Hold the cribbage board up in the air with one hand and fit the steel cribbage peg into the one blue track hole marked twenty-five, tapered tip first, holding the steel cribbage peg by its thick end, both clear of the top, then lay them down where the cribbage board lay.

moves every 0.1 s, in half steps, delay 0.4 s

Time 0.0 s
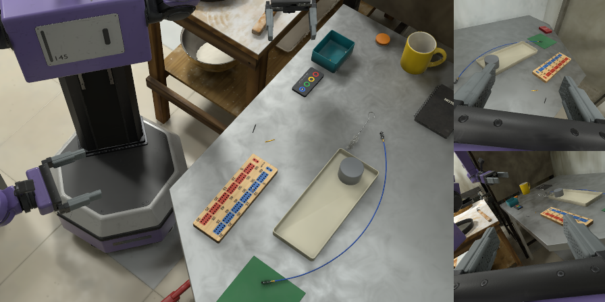C558 R432821432590507543541515410094e332776462 L546812522503529404400503498094e497745529

hold
L499500498501500502500
L498506490502504505500
L491516475508510514500e496500495
L486528458518518525500e493502490
L475542441528526533500e487502486
L464558426540532541500e485502481
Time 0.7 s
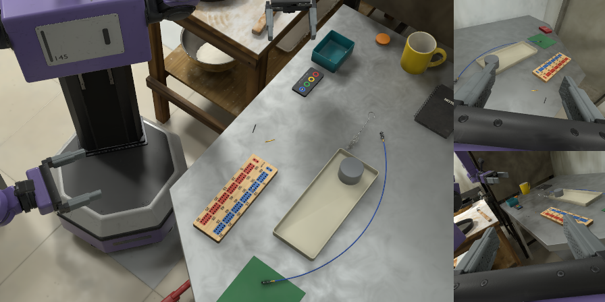C558 R432821432590507543541515410094e332776462 L546812522503529404400502498094e497745528

L454572418554538542500e480504476
L446584415568542535500e476504471
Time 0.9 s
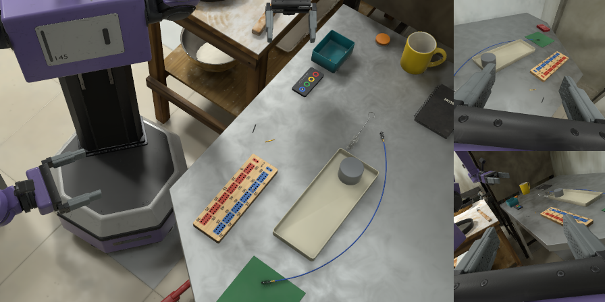C558 R432821432590507543541515410094e332776462 L545814520499531405400499501094e497745528

L442594416579546524500e472506467
L444598420587548509500e466506465
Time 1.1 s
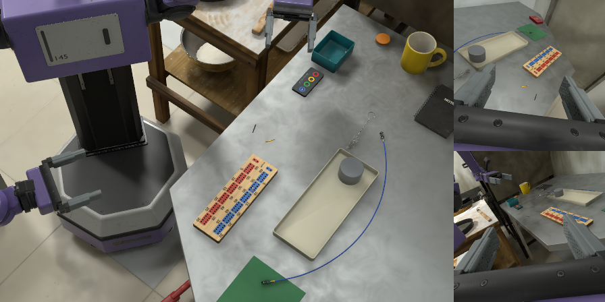C558 R432821432590507543541515410094e332776462 L543818514485540409402485510094e496745527

L451598426588550491500e464508464
L463594427584552473500e460508465
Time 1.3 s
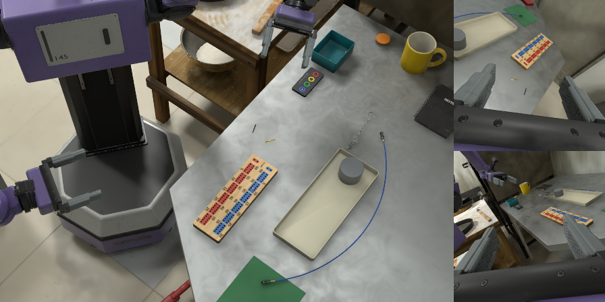C558 R432821432590507543541515410094e332776462 L539825507470551419406472517094e494745525

L476584423574554455500e459508468
L486570412560554442500e458508471
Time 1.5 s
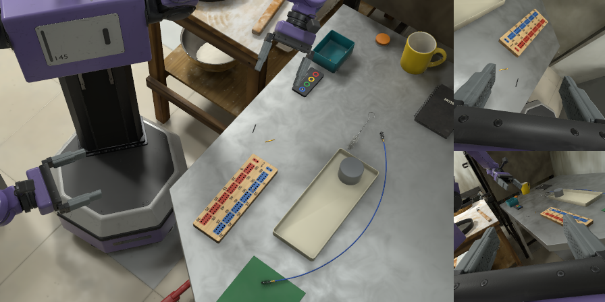C558 R432821432590507543541515410094e332776462 L534832501457565437410462522094e492746522

L494554400542552437500e459508472
L496538390526550436500e461508476
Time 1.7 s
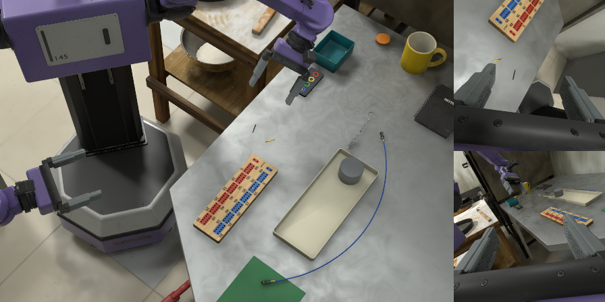C558 R432821431590507543541515410094e332776462 L531838496453575454412459524094e491746520

L495524386510546440500e464506479
L491514392501540449500e469506485
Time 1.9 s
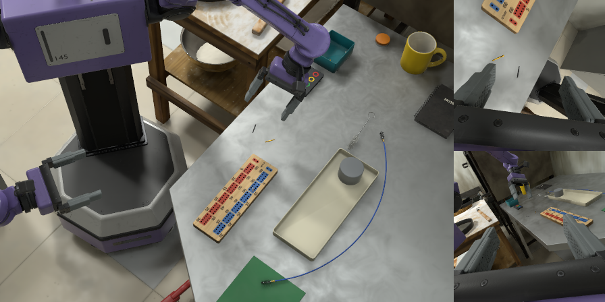C558 R432821431590507543541515410094e332776462 L529846489459590483412465531094e487747516

L488506406495532460500e475504489
L488502431494524472500e483504492
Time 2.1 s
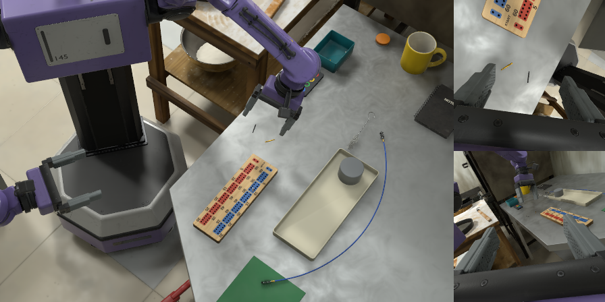C558 R432821431590507543541515410094e332776462 L529850480473596497412476541094e484748514

L493500459
L495500480
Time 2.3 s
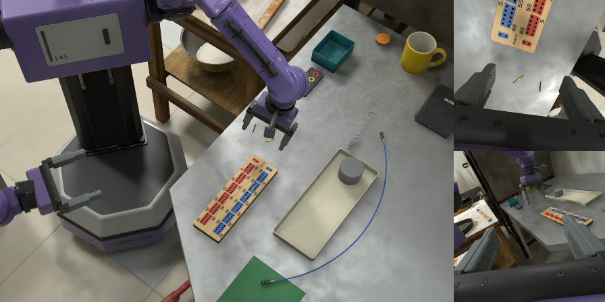C558 R432821431590507543541515410094e332776462 L529852471488599502415488551094e481749513

hold
hold
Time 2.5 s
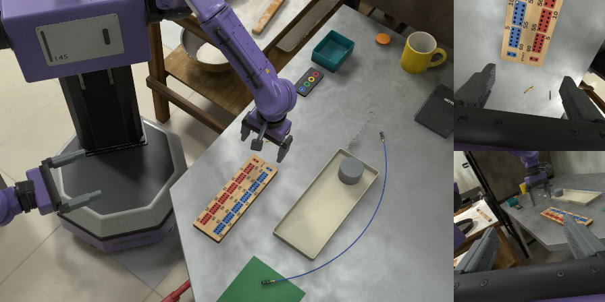C558 R432821431590507543541515410094e332776462 L528852466495600501418495556094e480749512

L500500500
hold
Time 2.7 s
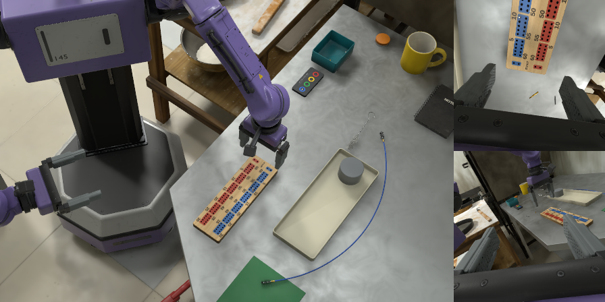C558 R432821431590507543541515410094e332776462 L527852463500600500420500560094e479749512

L500500500500500500495
L501510502
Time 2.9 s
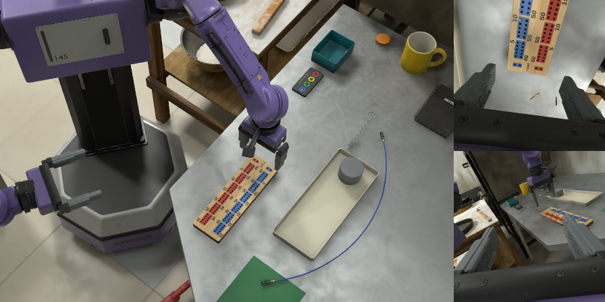C558 R432821431590507543541515410094e332776462 L527852462500600500420500560094e479749512

L501526502
L501548502
L500566500
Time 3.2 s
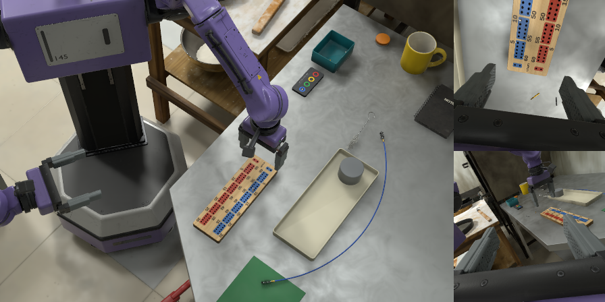C558 R432821431590507543541515410094e332776462 L527852462500600500420500560094e479749512

L500572500
L500568500
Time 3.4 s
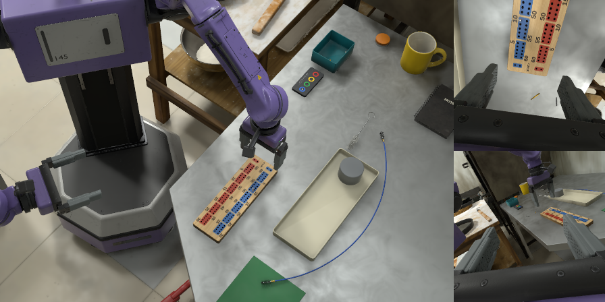C558 R432821431590507543541515410094e332776462 L527853462500600500420500560089e479749511

L501556502
L501542502
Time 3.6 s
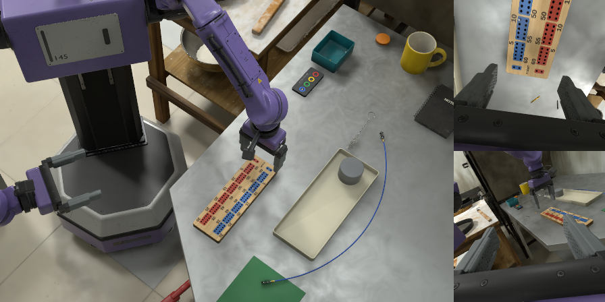C558 R432821432590507543541515410094e332776462 L527856462500600500420500560089e480750510

L500530500
L500516500
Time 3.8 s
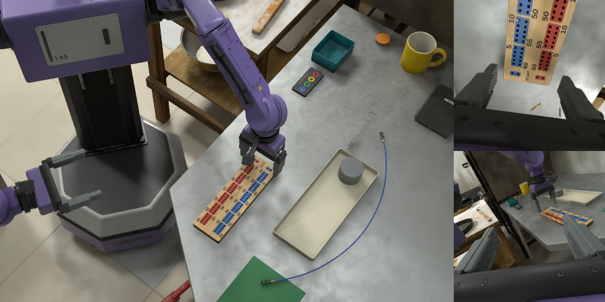C558 R432821431590507543541515410094e332776462 L528862462500600500420500560089e481752508

hold
hold
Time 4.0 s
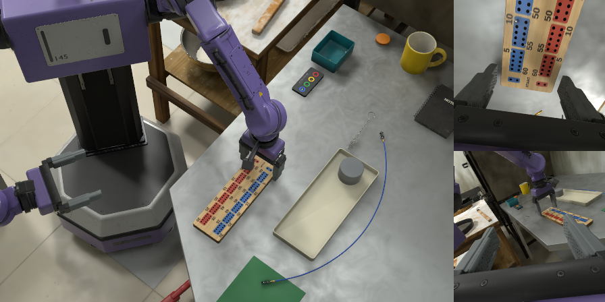C558 R432821431590507543541515410094e332776462 L528867462500600500420500560089e483754506

hold
R500500500500500500460 L500500500500500500460
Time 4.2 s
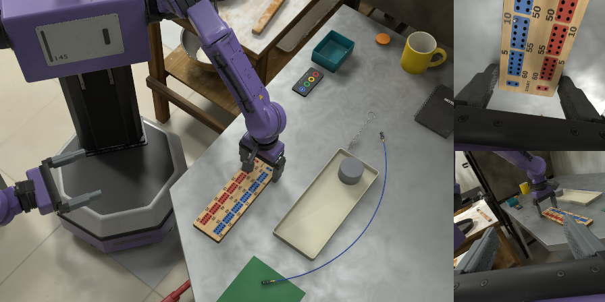C558 R432821431590507543541515410094e332776462 L528869463500600500420500560089e484755505

R500500500500500500460 L500500500500500500460
R500500500500500500460 L500500500500500500460
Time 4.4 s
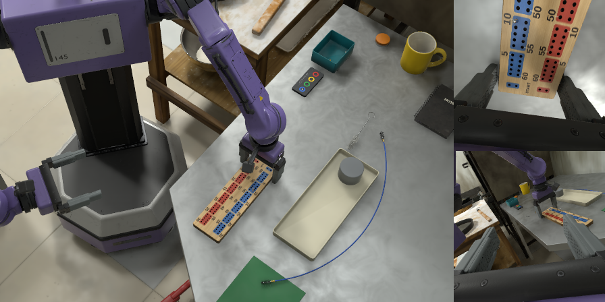C558 R432821431590507543541515410094e332776462 L528870462500600500420500560089e484756504

R500500500500500500460 L500500500500500500490
R500500500500500500460 L500500500500500500490
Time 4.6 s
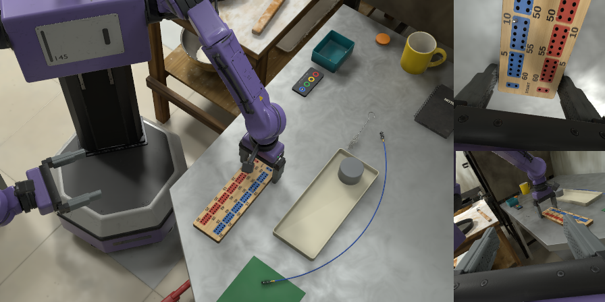C558 R432821431590507543541515410092e332776462 L528870462500600500420500560079e484756504

L500500500500500500490
hold
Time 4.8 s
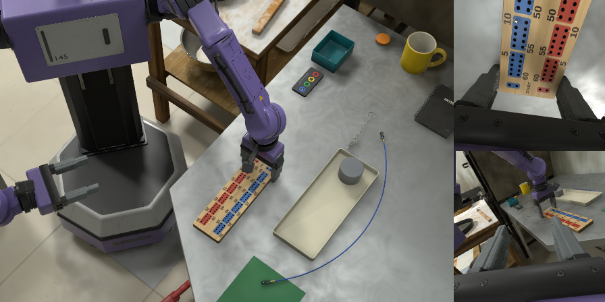C558 R432821431590507543541515410054e332776462 L528870462500600500420500560080e484756504

hold
L500496500
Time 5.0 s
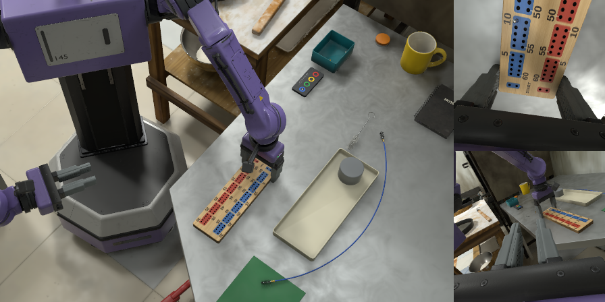C558 R432821431590507543541515410013e332776462 L528870462500600500420500560080e484756504

L500484500
L500468500
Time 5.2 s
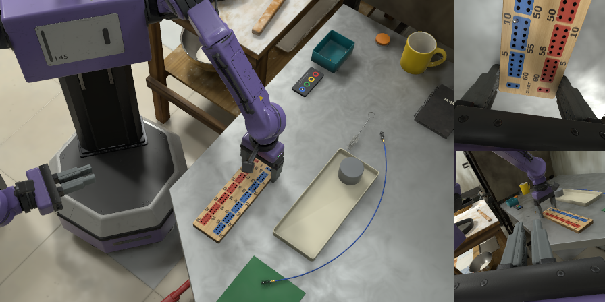C558 R432821431590507543541515410013e332776462 L528870462500600500420500560080e484756504

L500448500
R499498503 L499430498498502501500
